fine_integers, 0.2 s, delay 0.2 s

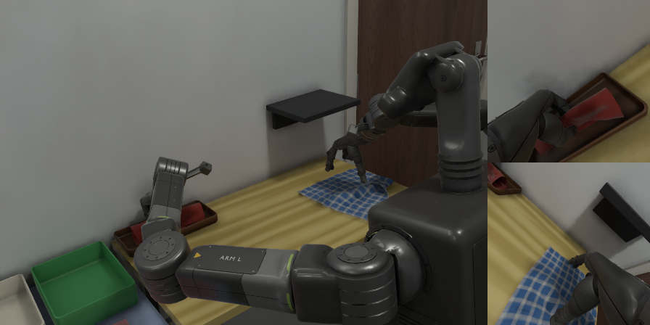R 520 -235 78, 0 0 -100, 100 8 0, 96, tips 15 -13 123, 23 106 124, 6 106 125, -10 40 66, -21 39 60. L 706 235 25, 4 0 -100, -100 2 -4, 9, tips 14 -33 124, 24 -56 125, 6 -57 125, -10 -42 57, -22 -41 52. Base. Camera -318 650 672, 76 -50 -41, -58 -81 -8
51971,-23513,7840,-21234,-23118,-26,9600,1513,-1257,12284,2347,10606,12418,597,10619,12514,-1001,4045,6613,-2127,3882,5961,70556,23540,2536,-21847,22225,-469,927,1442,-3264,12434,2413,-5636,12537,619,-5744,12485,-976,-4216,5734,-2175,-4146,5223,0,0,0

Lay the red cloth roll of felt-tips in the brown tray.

52018,-23506,7854,-21235,-23115,-42,9600,1491,-1183,12311,2339,10604,12431,591,10640,12512,-1006,4071,6574,-2100,3873,5967,70118,23611,4648,-21882,22228,-395,3819,1471,-2014,12402,2409,-7272,12534,617,-7285,12481,-977,-4122,6189,-2098,-3934,5883,10,-8,2
